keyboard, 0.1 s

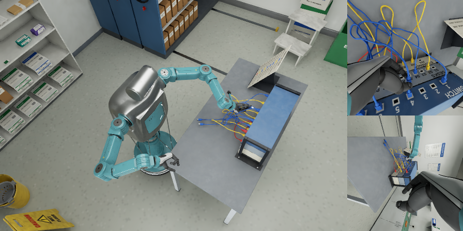R -104 1336 471, 54 76 -37, 57 -1 82, 14, tips 15 26 124, 15 68 126, 6 44 74. L 417 1518 971, 100 0 4, 0 -100 0, 2, tips 15 -36 124, 19 -60 126, 7 -45 63. Base. Camera 2526, -7 85 52, 100 9 0

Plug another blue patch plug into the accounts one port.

L> a12 r20 s1 k1 x1 thumb 0 -2 -2 index 0 2 -2
